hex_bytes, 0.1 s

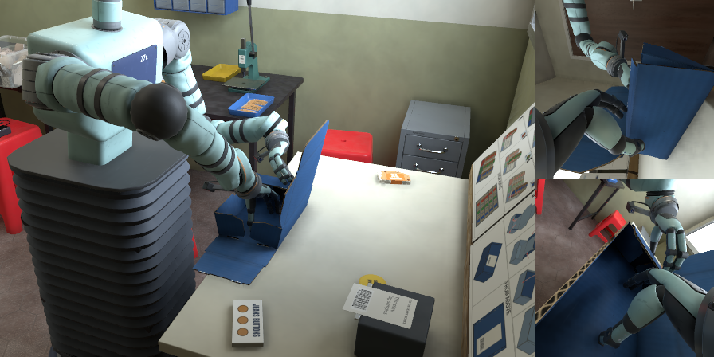R 0 669 1050, 15 99 -6, 53 -3 85, 81, tips 12 -9 102, 17 82 106, 3 90 105. L 64 613 1140, 48 63 -61, 32 52 79, 53, tips 13 -7 104, 17 -74 105, 3 -71 105. Base. Camera 1462, 1 47 88, 100 -2 0

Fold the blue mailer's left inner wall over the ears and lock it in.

80080080080080080028B8008008008008008008008008008008078047EF80180A5D1800800800800800800800800800800800800
